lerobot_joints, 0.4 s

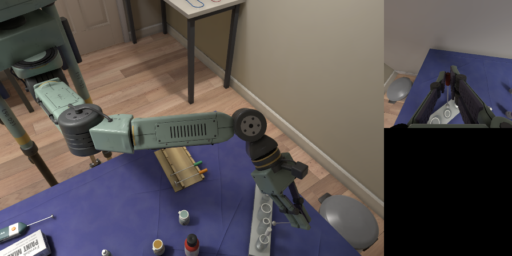R joints 15 104 -94 61 -117 64 59, 1032 160 214, 76 -7 -65, -9 -100 1, 10. Torso joints 585. Base. Camera 1027 -198 802, -45 50 -74, 74 68 0
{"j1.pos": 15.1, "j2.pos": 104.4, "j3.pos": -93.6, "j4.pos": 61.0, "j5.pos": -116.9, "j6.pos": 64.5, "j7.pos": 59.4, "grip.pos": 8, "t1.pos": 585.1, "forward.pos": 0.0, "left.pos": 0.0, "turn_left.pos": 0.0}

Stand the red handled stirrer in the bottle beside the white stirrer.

{"j1.pos": 17.7, "j2.pos": 104.8, "j3.pos": -93.8, "j4.pos": 67.5, "j5.pos": -118.1, "j6.pos": 65.8, "j7.pos": 63.6, "grip.pos": 0, "t1.pos": 585.1, "forward.pos": -0.1, "left.pos": 0.0, "turn_left.pos": 0.0}
